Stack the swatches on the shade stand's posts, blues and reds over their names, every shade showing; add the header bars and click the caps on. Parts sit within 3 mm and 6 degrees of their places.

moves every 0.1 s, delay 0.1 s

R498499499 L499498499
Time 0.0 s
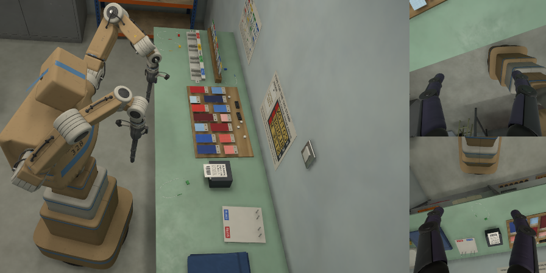C552 R477800459500600500519500598126t500426646i500574647e428730423 L482825565500600500481500402126t500575646i500426647e437739593

B501500503
B502501511
B504503522
B506505533
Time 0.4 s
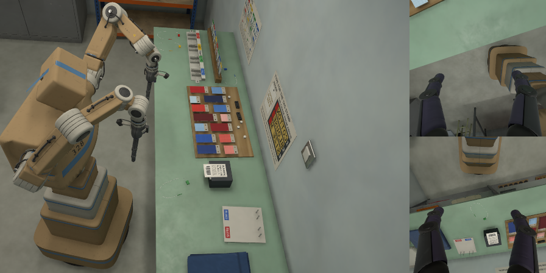C552 R477800460500600500517500599126t500426646i500574647e429730424 L481825566500600500483500402126t500575646i500426647e435739594

B507506544
B509507554
B510509561
B511510568
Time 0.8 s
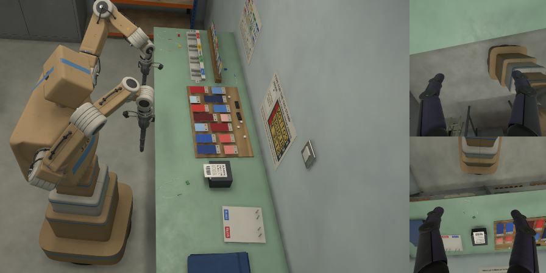C552 R483800476500600500502500600126t500426646i500574647e439730431 L471825581500600500498500400126t500575646i500426647e424739600

R499499499 B512510573
B513511576
B513512579
L499499499 B513511579
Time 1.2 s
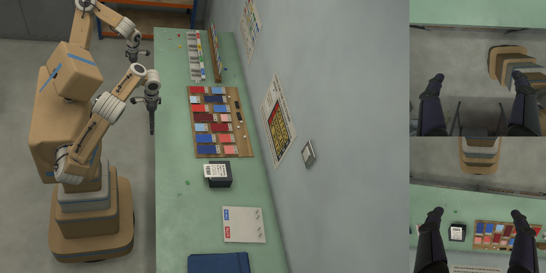C552 R487800500500600500480500598126t500426646i500574647e453730446 L452825600500600500520500402126t500575646i500426647e402739608

B513511578
B512510572
B511510568
B510509563
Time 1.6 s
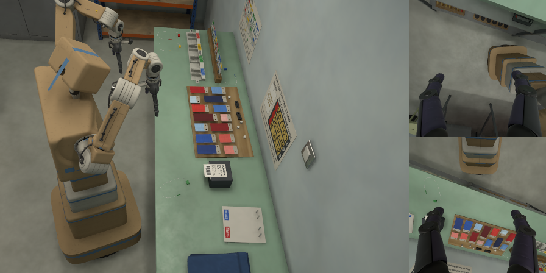C552 R485800525500600500459500591126t500426646i500574647e465730465 L429825614500600499541499409126t500575646i500426647e378739611

B509507555
B508506545
B506505535
B504503523
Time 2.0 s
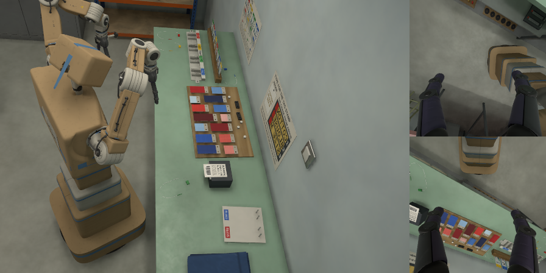C552 R481800541500600500445500584126t500426646i500574647e470730480 L411825620500600500555499416126t500575646i500426647e360739609

B502502512
B501500506
B503499511
B505499522
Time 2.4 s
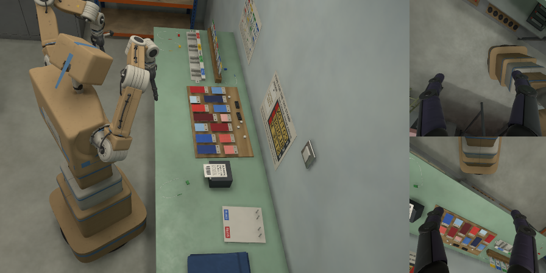C552 R479800545500600500442500581126t500426646i500574647e471730484 L406825621500600500558500419126t500575646i500426647e355739608

B507499533
B509499543
B512499553
B514499562
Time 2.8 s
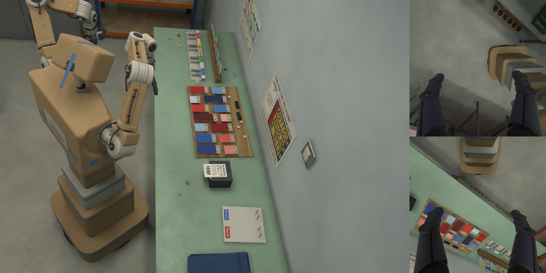C552 R476800554500600500433500574126t500426646i500574647e475731492 L395825622500600500567500426126t500575646i500426647e347739604

B515499568
B516499574
B516499577
B517498578
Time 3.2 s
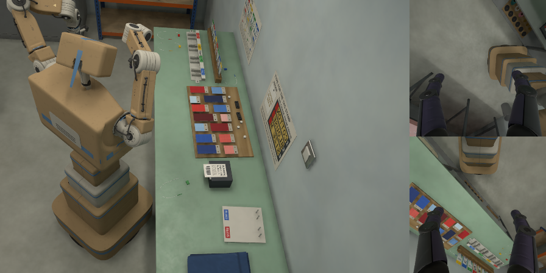C552 R468800571500600500419500558126t500426646i500574647e479731509 L375825621500600500581500442126t500575646i500426647e332739593

B517498577
B517499576
B516499572
B515499568
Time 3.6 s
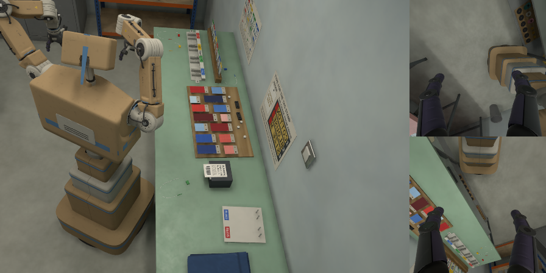C552 R455800587500600500408500538126t500426646i500574647e480730529 L353825613500600500592500462126t500575646i500426647e317739577

B513499562
B511499554
B509499542
B508499533
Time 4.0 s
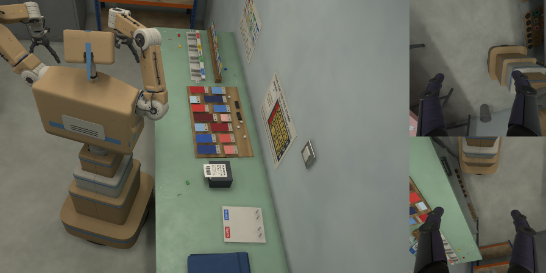C552 R443800596500600500402500521126t500426646i500574647e478730545 L337825605500600500598499479126t500575646i500426647e308739561

B505499521
B502499510
hold
hold
